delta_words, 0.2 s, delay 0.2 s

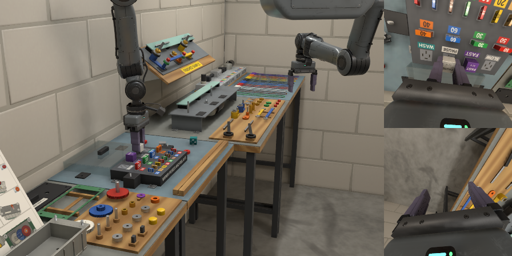R 486 435 2040, 0 100 0, -98 0 -21, 94. L -191 542 1567, 2 100 0, -33 0 -94, 27. Base. Camera 610, 0 29 96, 100 0 0

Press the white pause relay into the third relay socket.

R right 0 L left 1 down 3 tipaway 0 close 27 B500500500
